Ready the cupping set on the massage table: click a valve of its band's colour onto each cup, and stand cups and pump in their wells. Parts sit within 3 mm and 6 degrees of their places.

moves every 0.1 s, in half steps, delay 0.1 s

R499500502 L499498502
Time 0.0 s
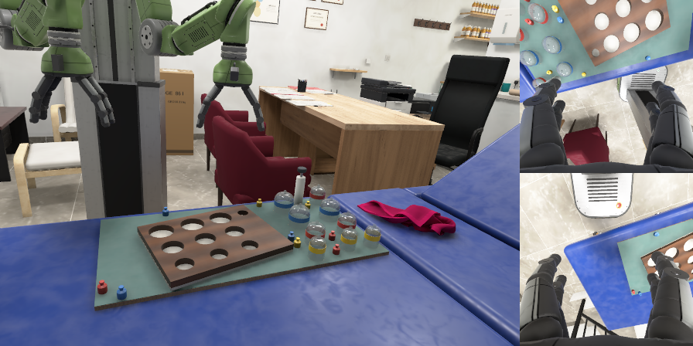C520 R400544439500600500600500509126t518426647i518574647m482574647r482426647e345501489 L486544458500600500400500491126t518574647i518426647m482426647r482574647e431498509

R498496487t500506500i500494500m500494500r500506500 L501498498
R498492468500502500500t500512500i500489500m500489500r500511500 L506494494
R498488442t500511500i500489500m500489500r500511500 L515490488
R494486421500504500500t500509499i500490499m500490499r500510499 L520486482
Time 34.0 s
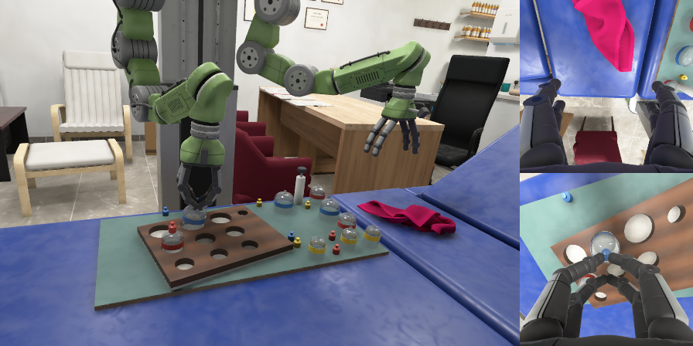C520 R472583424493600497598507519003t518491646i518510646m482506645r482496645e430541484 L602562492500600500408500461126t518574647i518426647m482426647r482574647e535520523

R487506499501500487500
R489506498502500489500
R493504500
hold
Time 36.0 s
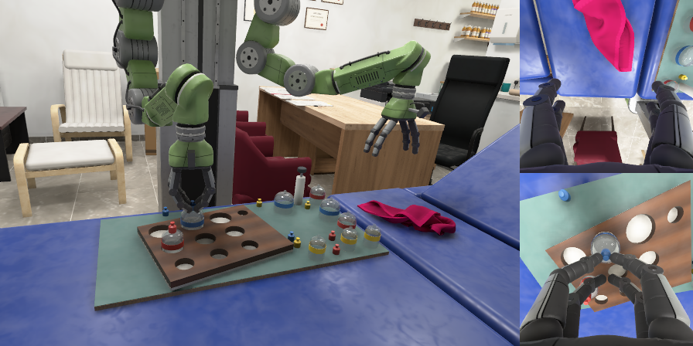C520 R470584424503600499598497519012t518486646i518514646m482510646r482491646e427543486 L602562492500600500408500461126t518574647i518426647m482426647r482574647e535520523

R484466514499500502500t500499500i500501500
R464462532501500503500t500501500
R443474552502500504500m500501500
R428502564502500504500
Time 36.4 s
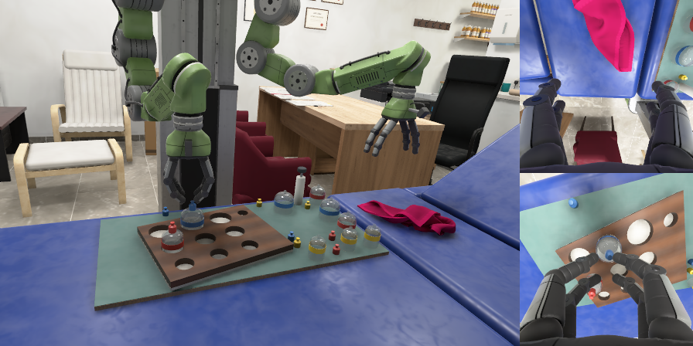C520 R466578427502600499598498519019t518482647i518517647m482516646r482483647e425541489 L602562492500600500408500461126t518574647i518426647m482426647r482574647e535520523

R424532566
R438558556501500503500
R455572538
R475568522
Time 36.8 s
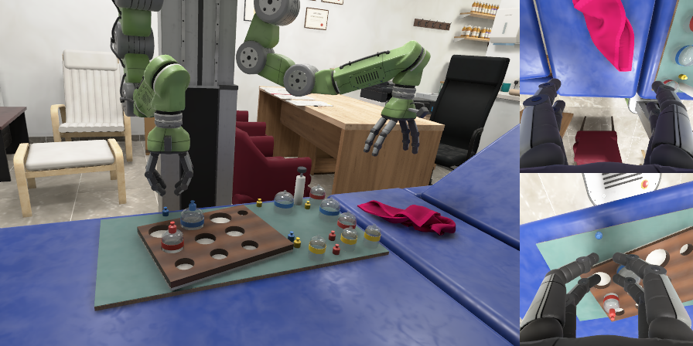C520 R452583439501600499598499519019t518482647i518517646m482517646r482483647e415542504 L602562492500600500408500461126t518574647i518426647m482426647r482574647e535520523

R489552510
R495528504
hold
hold
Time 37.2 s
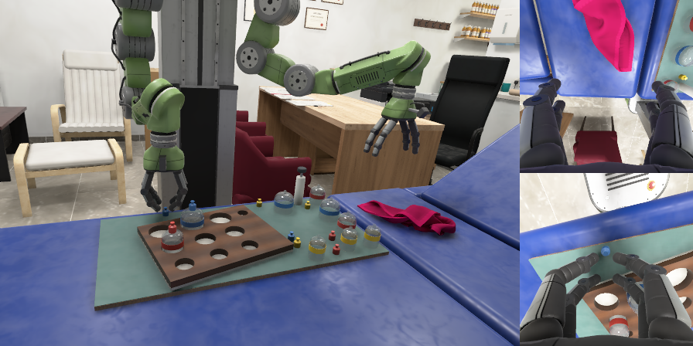C520 R449594442500600500598500519019t518482647i518517646m482517646r482483647e413545509 L602562492500600500408500461126t518574647i518426647m482426647r482574647e535520523

hold
hold
R499512502
R497524501t500503500i500498500m500498500r500503500
R497524501t500505500i500496500m500496500r500505500
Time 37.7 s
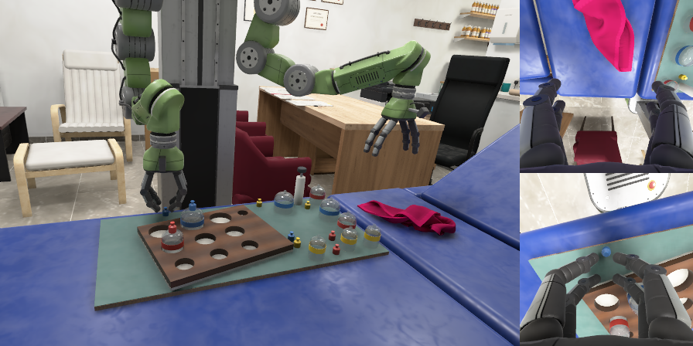C520 R449595442500600500598500519019t518482647i518517646m482517646r482483647e413545509 L602562492500600500408500461126t518574647i518426647m482426647r482574647e535520523

R497514501t500505500i500496500m500496500r500505500
R499508502t500505500i500495500m500496500r500505500
Rt500505500i500495500m500496500r500505500
Rt500505500i500495500m500496500r500505500
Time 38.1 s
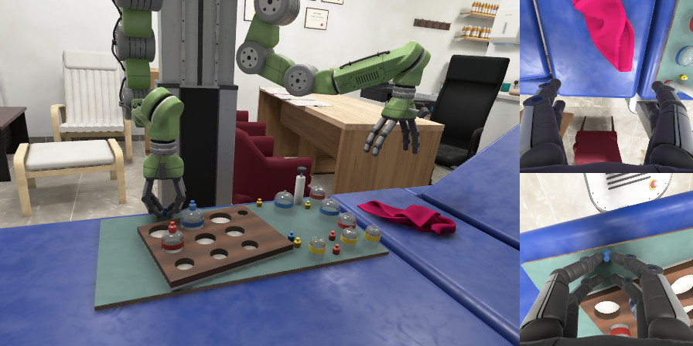C520 R449599442500600500598500519009t518488647i518513646m482513646r482488647e413546510 L602562492500600500408500461126t518574647i518426647m482426647r482574647e535520523

Rt500500499i500501500m500496500r500505500
Rm500495500r500505500
Rm500495500
Rm500495500
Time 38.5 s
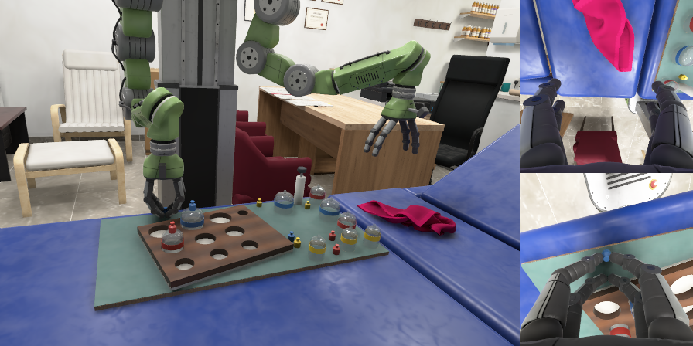C520 R449599442500600500598500519008t518488647i518513647m482509647r482494647e413546510 L602562492500600500408500461126t518574647i518426647m482426647r482574647e535520523

Rt500505498i500492497m500494497r500508496
Rt500506498i500490497m500493496r500509495
R499496502t500506498m500493496r500509495
R503480502t500506498i500492497m500492496r500509495
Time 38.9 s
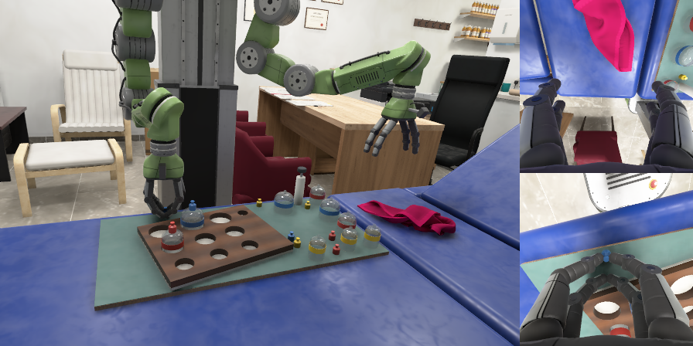C520 R449599442500600500598500519005t518490646i518511646m482507646r482495647e413546510 L602562492500600500408500461126t518574647i518426647m482426647r482574647e535520523

R510460504t500507497i500491496m500491495r500510495
R528442508t500508497i500490496m500489495r500512495
R548432513i500488495m500488495r500513494
R573432519t500509496i500487494m500487494r500514493
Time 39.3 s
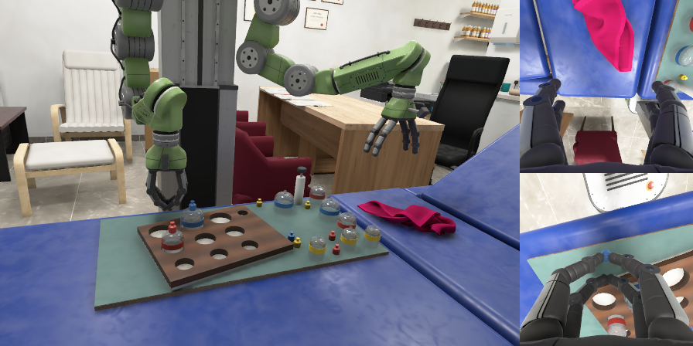C520 R452592443500600499598500519004t518490646i518510646m482507646r482495646e413545508 L602562492500600500408500461126t518574647i518426647m482426647r482574647e535520523

R590442522t500510495i500485493m500485493r500515492
R602456525t500511495i500484493m500484492r500516492
R608468526t500512495i500483492m500483491r500518491
R610480527i500482491m500482490r500519490
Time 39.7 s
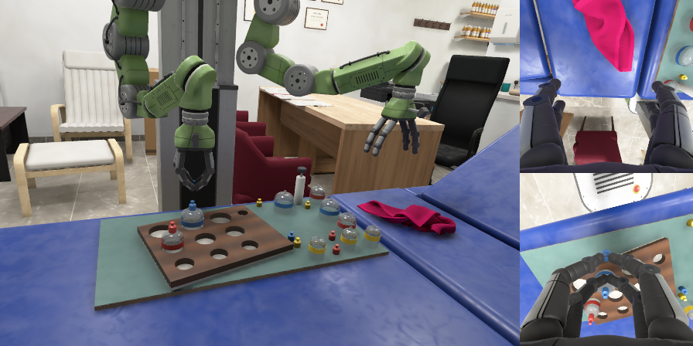C520 R469580447499600499598501519004t518491646i518510646m482507646r482496646e417542498 L602562492500600500408500461126t518574647i518426647m482426647r482574647e535520523

R612490528
R612496528
R612498528
R610498527
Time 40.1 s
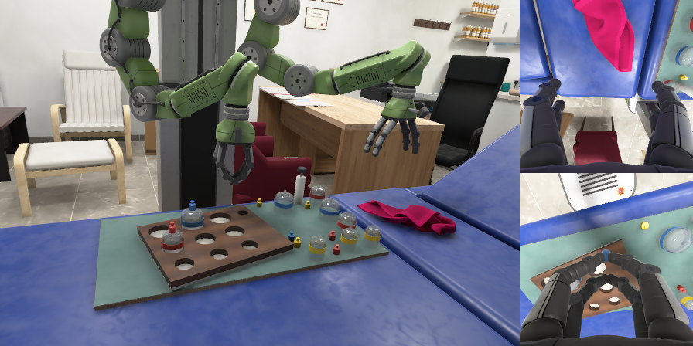C520 R492577453499600499598501519003t518491646i518510646m482507646r482496646e431541490 L602562492500600500408500461126t518574647i518426647m482426647r482574647e535520523

R611500526
R605504524
R592508521
R568516516
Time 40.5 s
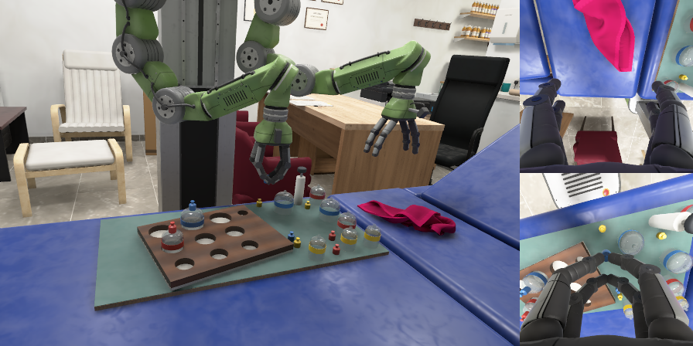C520 R515578458499600499598501519003t518491646i518510646m482507646r482496646e448540485 L602562492500600500408500461126t518574647i518426647m482426647r482574647e535520523

R541520509
R518516504
hold
R497500501501500498500t500513494m500482491
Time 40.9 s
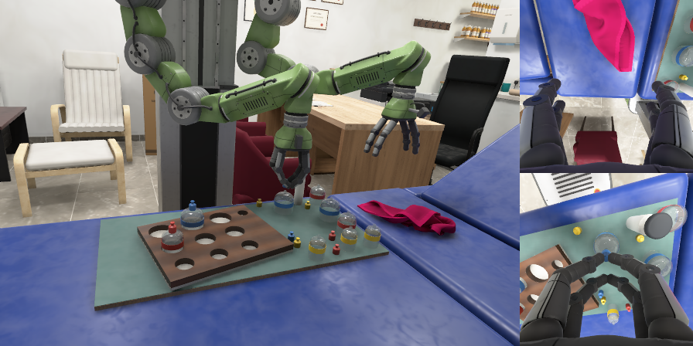C520 R526581461499600500598501519003t518491646i518510646m482507646r482496646e456540484 L603562492500600500408500461126t518574647i518426647m482426647r482574647e535520523

R496498500
hold
hold
R496504502
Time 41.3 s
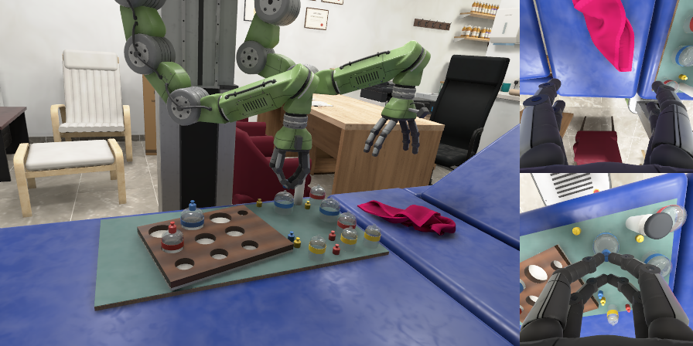C520 R526581461500600500598500519003t518491646i518510646m482507646r482496646e456540484 L602562492500600500408500461126t518574647i518426647m482426647r482574647e535520523

R496510502499500497500
R496512502
R497512501
R497514501
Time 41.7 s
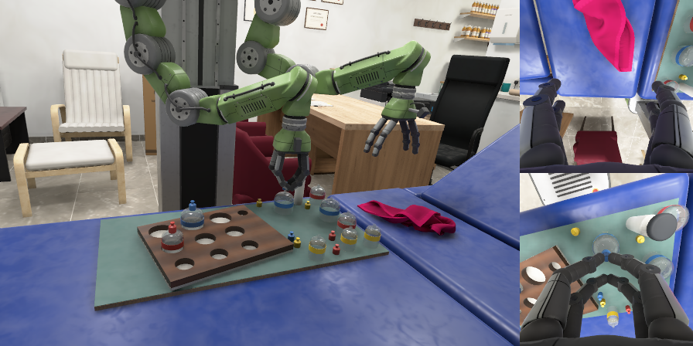C520 R526583461501600500598499519003t518491646i518510646m482507646r482496646e455541484 L602562492500600500408500461126t518574647i518426647m482426647r482574647e535520523

R496516502
R495520501
R493524500
R493528500
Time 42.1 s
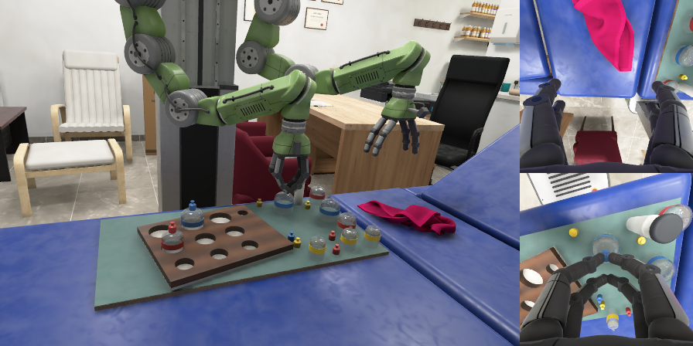C520 R526585461501600500598499519003t519491646i518510646m482507646r482496646e454541484 L602562492500600500408500461126t518574647i518426647m482426647r482574647e535520523

R492530502
R492524502
hold
hold
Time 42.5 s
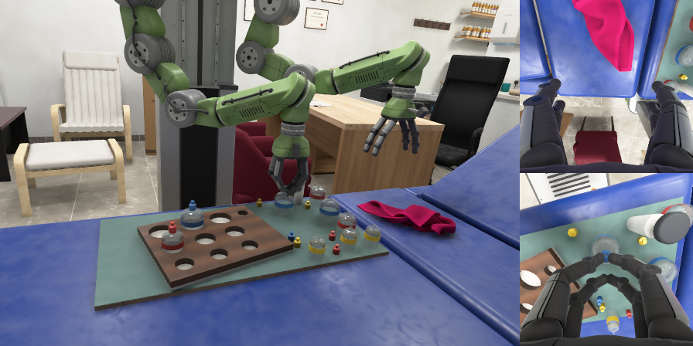C520 R526586461502600501598498519003t519491645i518510645m482507646r482496646e454542484 L602562492500600500408500461126t518574647i518426647m482426647r482574647e535520523

R492502502
R490480501
R483450494
R472426485499500502500
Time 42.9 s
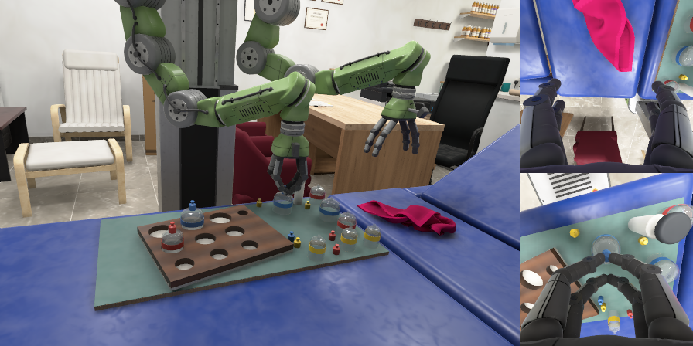C520 R525585461501600501598499519003t519491646i518511645m482507646r482496646e454542484 L603562492500600500408500461126t518574647i518426647m482426647r482574647e535520523

R446444469498500503500
R425474454497500505500
R412494444496500507500
R412498441496500507500
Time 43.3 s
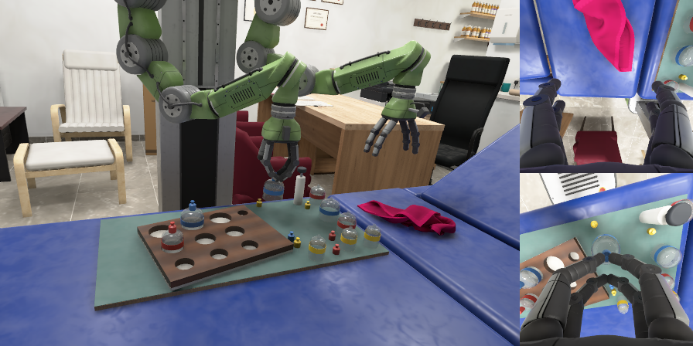C520 R515575455499600499598501520003t519491646i518511645m482507646r482496646e449539483 L602562492500600500408500461126t518574647i518426647m482426647r482574647e535520523

R413500442495500509500
R414502445495500509500
R417504447496500507500
R428506453496500507500
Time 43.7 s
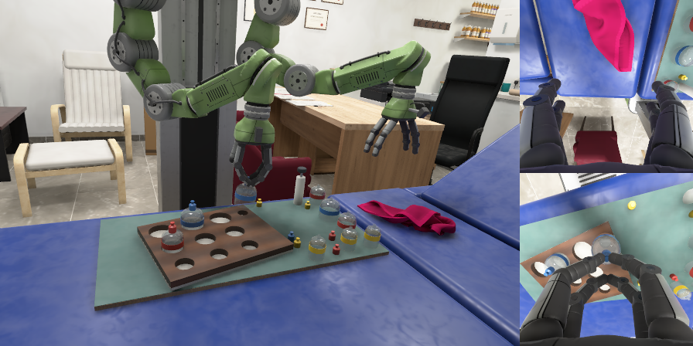C520 R498575443495600496598506520003t519491646i518511645m482507646r482496646e440538484 L602562492500600500408500461126t518574647i518426647m482426647r482574647e535520523

R449516469496500507500
R469524481496500507500
R488518493
Rt500511495i500480491
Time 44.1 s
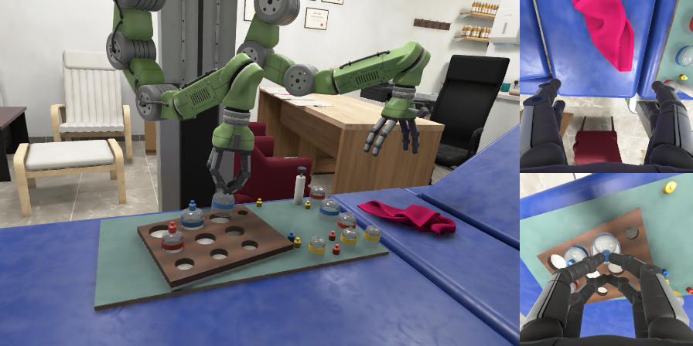C520 R487578436491599494598510520003t519491646i518511645m482507646r482496646e435540484 L602562492500600500408500461126t518574647i518426647m482426647r482574647e535520523

hold
R496498502
hold
hold
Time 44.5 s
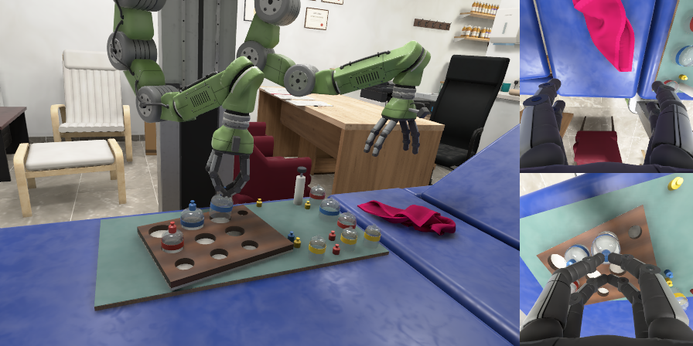C520 R487579435490599494597511519003t519491646i518510646m482507646r482496646e435540484 L602562492500600500408500461126t518574647i518426647m482426647r482574647e535520523

hold
R499500502
R499504502
R501508503
R501510503
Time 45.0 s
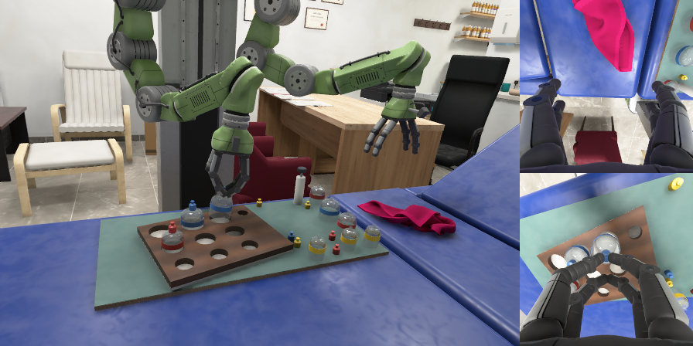C520 R487579435490599494598511519003t519491646i518510646m482507646r482496646e435540484 L602562492500600500408500461126t518574647i518426647m482426647r482574647e535520523

R502508504
R502508504e500498500
R501508503e500500500
R496508500502500497500e496504500
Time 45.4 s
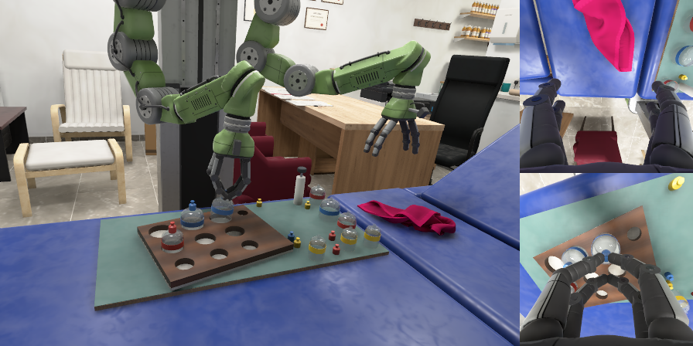C520 R487581436490599494597511519003t519491646i518510646m482507646r482496646e435541485 L602562492500600500408500461126t518574647i518426647m482426647r482574647e535520523

R492508498504500493500e490506501
R489506495506500490500
R489506495506500490500
R490506494506500490500
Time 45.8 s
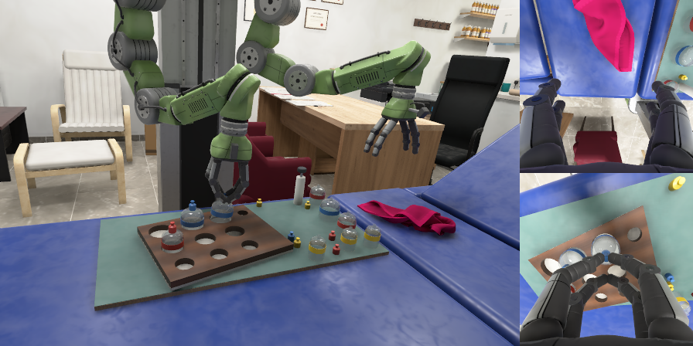C520 R487583435494600496598507520003t519491646i518510646m482507646r482496646e433542485 L602562492500600500408500461126t518574647i518426647m482426647r482574647e535520523

R491506495505500491500
R492506498504500493500
R496502500
hold
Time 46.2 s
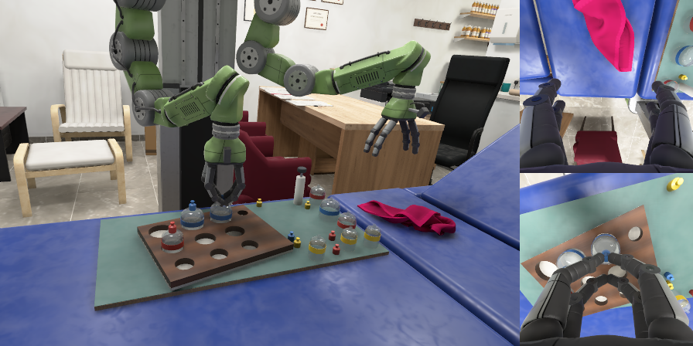C520 R485584434500600500598500520003t519491646i518510646m482507646r482496646e431543485 L602562492500600500408500461126t518574647i518426647m482426647r482574647e535520523

hold
Rt500509496i500487494m500487494r500513493
R499500502t500503499i500496498m500496498r500504498
Rt500499500i500501500m500501500r500499500
Rt500499500i500501500m500501500r500499500
Rt500498500i500502500m500502500r500498500
R497498501t500498500i500502500m500502500r500498500
R497496501t500493500i500507500m500507500r500492500
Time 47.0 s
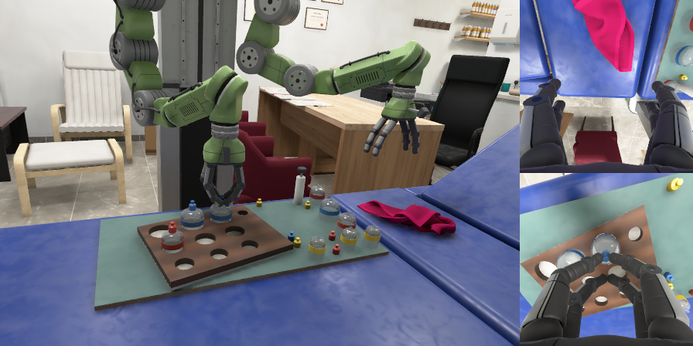C520 R485584434500600501598500520007t519489646i518511646m482509646r482494646e431543485 L602562492500600500408500461126t518574647i518426647m482426647r482574647e535520523

R497492501t500492500i500506500m500507500r500490500
R494478506t500496500i500504500m500506500r500491500
R483464516499500502500
R464462536499498502500m500502500
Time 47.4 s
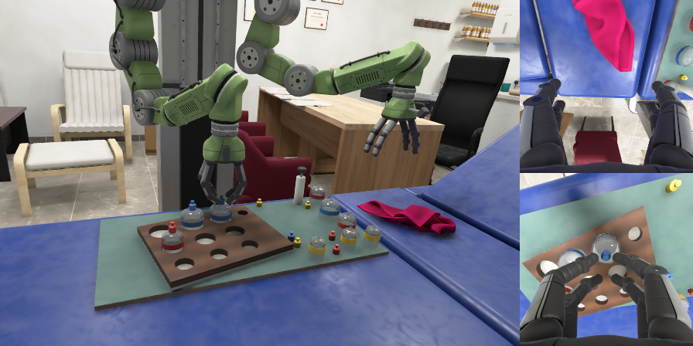C520 R485582435500600500598500520020t519481646i518517646m482515646r482485646e431543485 L602562492500600500408500461126t518574647i518426647m482426647r482574647e535520523

R443470554
R433486564500496500500
R431500563500496500500
R444510553
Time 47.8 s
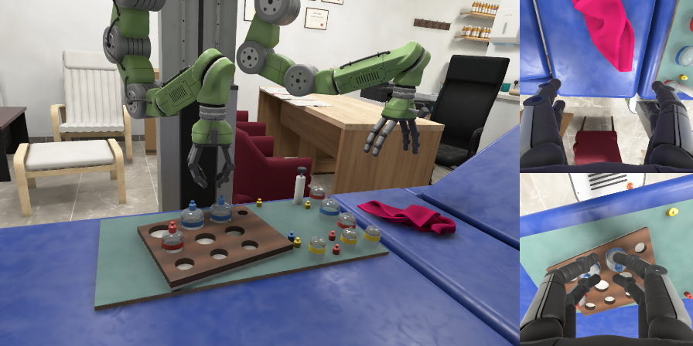C520 R475576444500600499598500521019t519482646i518517646m482517646r482483646e422540494 L602562492500600500408500461126t518574647i518426647m482426647r482574647e535520523

R460514539502498501500
R479510520
hold
hold
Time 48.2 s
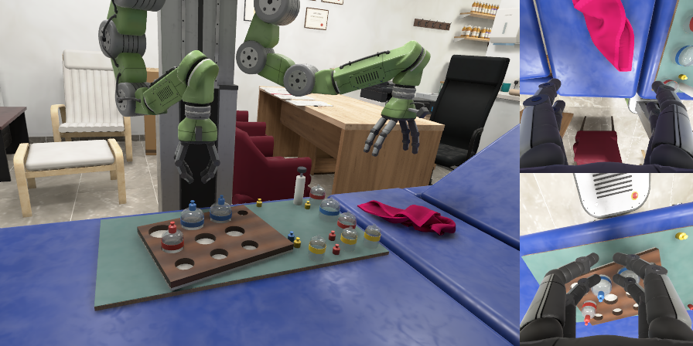C520 R467578452500600500597500523019t519482646i518517646m482517646r482483646e414541502 L602562492500600500408500461126t518574647i518426647m482426647r482574647e535520523

hold
B500501501
B501508506
B502521517
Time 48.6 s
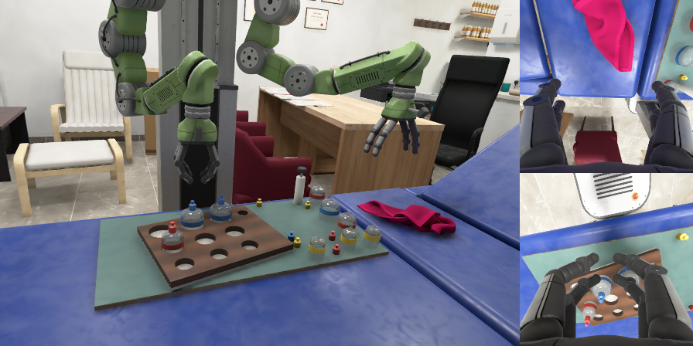C520 R467578452500600500597500523019t519482646i518517646m482517646r482483646e414541502 L602562492500600500408500461126t518574647i518426647m482426647r482574647e535520523

B503536528
B503547537
B504552540
B503551540
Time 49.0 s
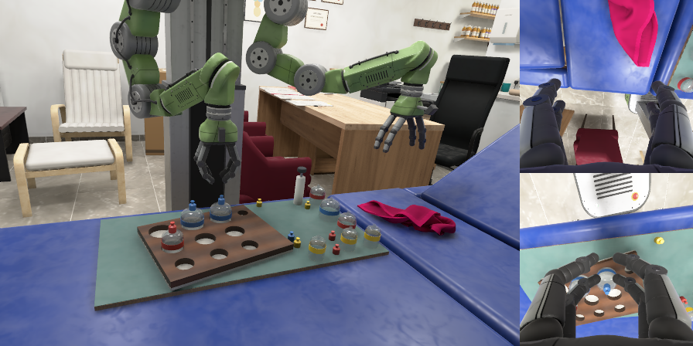C520 R483578457500600500595500530019t519482646i518517646m482517646r482483646e428541503 L616561506501600500411501455126t518574647i518426647m482426647r482574647e548520532

B503543534
B502531525
B501516513
hold
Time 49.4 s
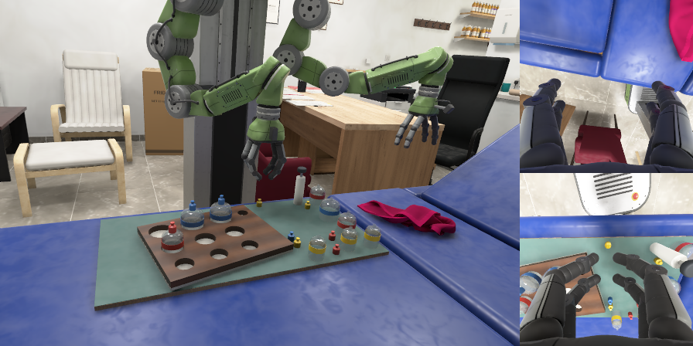C520 R510578467499600500592501539019t519482646i518517646m482517646r482483646e448541506 L637563529499600500416499446126t518574647i518426647m482426647r482574647e564520547

hold
hold
hold
hold
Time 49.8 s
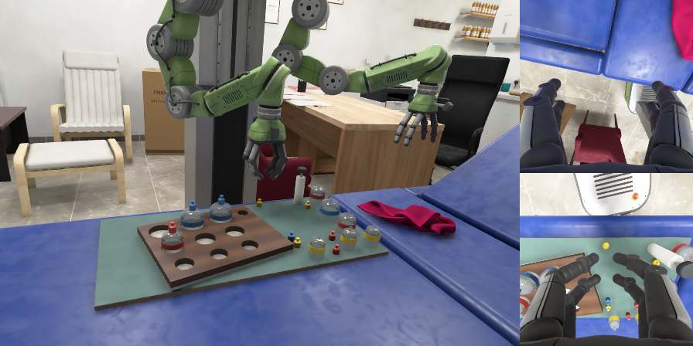C520 R509578467500600500592500540019t519482646i518517646m482517646r482483646e449541507 L636561529500600500416500446126t518574647i518426647m482426647r482574647e565520548

hold
hold
hold
hold
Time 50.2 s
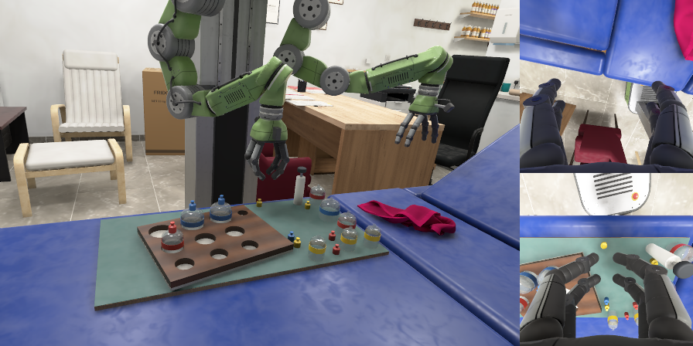C520 R511578467500600500592500540019t519482646i518517646m482517646r482483646e450541506 L637562530500600500416500446126t518574647i518426647m482426647r482574647e565520549

hold
R497490498
R498486496
R497514493e495498504
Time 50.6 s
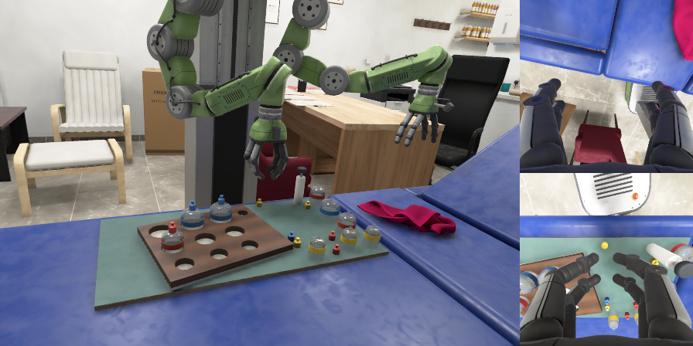C520 R510578467500600500592500540019t519482646i518517646m482517646r482483646e450541506 L637562530500600500416500446126t518574647i518426647m482426647r482574647e565520549

R495552492e490508508
R494570494
R497566498
R498552499
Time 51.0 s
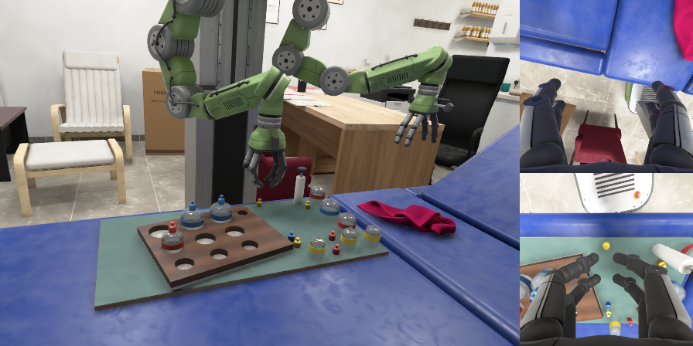C520 R510585465499600500592500540019t519482646i518517646m482517646r482483646e449542507 L637562530500600500416500446126t518574647i518426647m482426647r482574647e565520549

R497538501
R499518502
R499506502
hold
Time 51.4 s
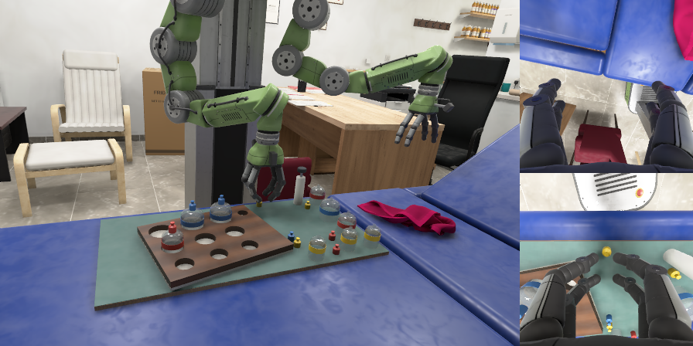C520 R510594465499600500592500540019t519482646i518517646m482517646r482483646e447545508 L637562530500600500416500446126t518574647i518426647m482426647r482574647e565520549

hold
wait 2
R498512499
R498524499t500502500i500499500m500498500r500502500
R498524499t500504500i500497500m500496500r500505500
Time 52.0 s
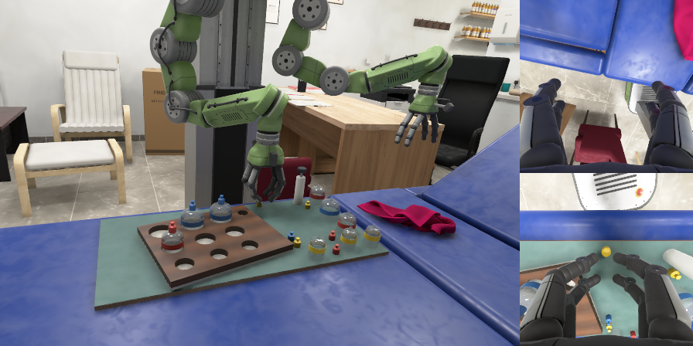C520 R510595465500600500592500540019t519482646i518517646m482517646r482483646e447545508 L637562530500600500416500446126t518574647i518426647m482426647r482574647e565520549

R497516501t500504500
Rt500504500i500497500m500496500r500505500
Rt500504500i500497500m500496500r500505500
R499500502t500504500i500497500m500496500r500505500
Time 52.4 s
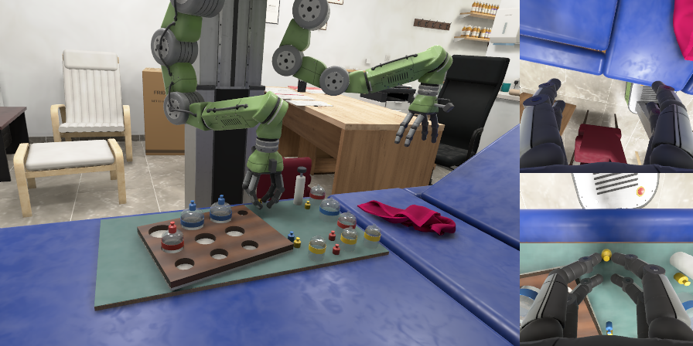C520 R510599465500600500592500540012t519487646i518515646m482513646r482487646e447546508 L637562530500600500416500446126t518574647i518426647m482426647r482574647e565520549

Rt500504500i500497501m500496500r500505500
Rt500499500i500501501m500496500r500505500
Rt500499500m500496500r500504500
Rm500496500
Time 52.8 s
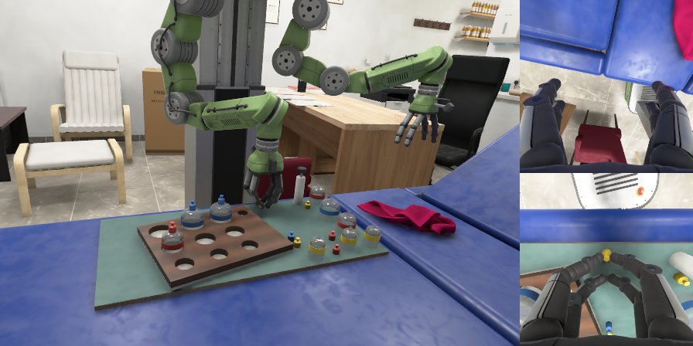C520 R510599465500600500592500540008t519489647i518513647m482509646r482493647e447546508 L637562530500600500416500446126t518574647i518426647m482426647r482574647e565520549

Rt500502499i500497499m500498499r500503498
Rt500506497i500490496m500492496r500509495
R498496499t500506498
R500480496i500492497
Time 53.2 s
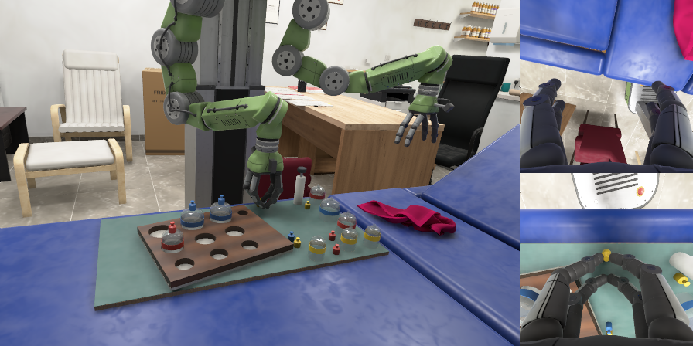C520 R510599465500600500592500540005t519490646i518511646m482507646r482495646e447546508 L637562530500600500416500446126t518574647i518426647m482426647r482574647e565520549

R505462489498496499500t500506498i500492497m500492496r500509496
R515446472500490500500t500507497i500491496m500490495r500510495
R528440451500484500500t500508497i500489496m500489495r500512495
R540442431500478500500t500509496i500488495m500488494r500513494
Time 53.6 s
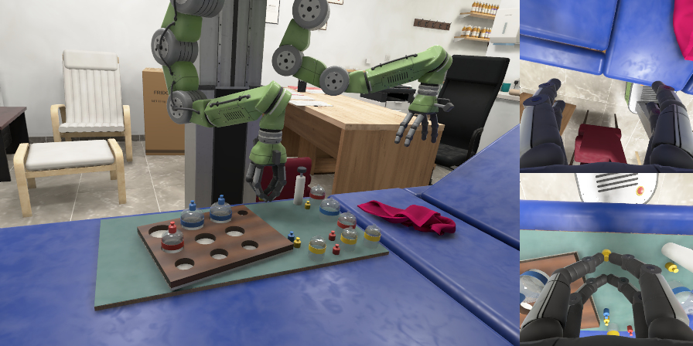C520 R512590461500600500590500544004t519490646i518511646m482507646r482495646e450545507 L637562530500600500416500446126t518574647i518426647m482426647r482574647e565520549

R548452417500474500500t500509496i500487495m500487494r500514493
R554464409500472500500t500510495i500485493m500485493r500515492
R555474407500470500500t500511495i500484493m500484492r500517491
R553482406498470499500t500512495i500483493m500483492r500518491
